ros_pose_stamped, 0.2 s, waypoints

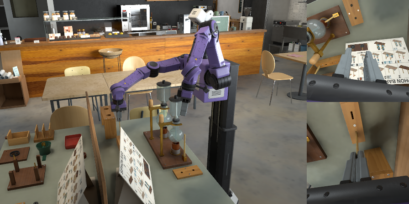R 626 -26 194, -1 -15 -99, 100 -4 -1, 3. L 363 419 387, 13 -7 -99, 48 88 0, 28. Base. Camera 840 1566 917, -25 -90 -36, -96 28 -2
right_pose: {position: {x: 0.6255, y: -0.0262, z: 0.1941}, orientation: {x: 0.718, y: 0.692, z: -0.057, w: 0.051}}
right_gripper: {position: 0.0030}
left_pose: {position: {x: 0.3632, y: 0.4190, z: 0.3874}, orientation: {x: 0.246, y: 0.966, z: -0.016, w: 0.073}}
left_gripper: {position: 0.0282}
base: {forward: 0.0000, left: 0.0000, turn_left: 0.000}

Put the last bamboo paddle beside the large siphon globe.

right_pose: {position: {x: 0.6204, y: -0.0280, z: 0.2284}, orientation: {x: 0.730, y: 0.679, z: -0.058, w: 0.050}}
right_gripper: {position: 0.0000}
left_pose: {position: {x: 0.3629, y: 0.4190, z: 0.3876}, orientation: {x: 0.246, y: 0.966, z: -0.016, w: 0.073}}
